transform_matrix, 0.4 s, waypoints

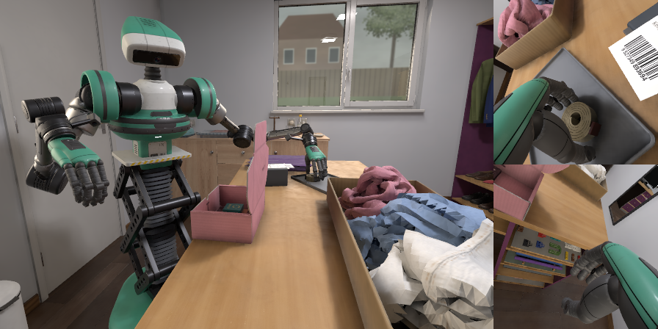R 460 -341 937, 3 -1 -100, 93 35 2, 36, tips 14 21 124, 21 72 125, 4 73 125, -12 73 122, -27 75 109. L 443 531 823, 2 -1 -100, -86 51 -2, 73, tips 15 -2 125, 21 -91 125, 4 -91 125, -12 -92 122, -27 -92 108. Base. Camera 1120 -455 1131, -73 65 -21, 66 75 -1
right matrix: -0.354 0.935 0.027 0.460 0.935 0.355 -0.007 -0.341 -0.016 0.022 -1.000 0.937; gripper: 0.036; thumb: 0.014 0.021 0.124; index: 0.021 0.072 0.125; middle: 0.004 0.073 0.125; ring: -0.012 0.073 0.122; little: -0.027 0.075 0.109
left matrix: -0.506 -0.862 0.016 0.443 -0.862 0.506 -0.006 0.531 -0.003 -0.017 -1.000 0.823; gripper: 0.073; thumb: 0.015 -0.002 0.125; index: 0.021 -0.091 0.125; middle: 0.004 -0.091 0.125; ring: -0.012 -0.092 0.122; little: -0.027 -0.092 0.108
base: 0.000 0.000 0.000

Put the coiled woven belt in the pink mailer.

right index: 0.021 0.073 0.125
left matrix: -0.517 -0.856 0.016 0.443 -0.856 0.517 -0.004 0.531 -0.005 -0.016 -1.000 0.823; gripper: 0.060; thumb: 0.015 -0.009 0.125; index: 0.021 -0.082 0.125; middle: 0.004 -0.082 0.125; ring: -0.012 -0.085 0.122; little: -0.027 -0.086 0.110
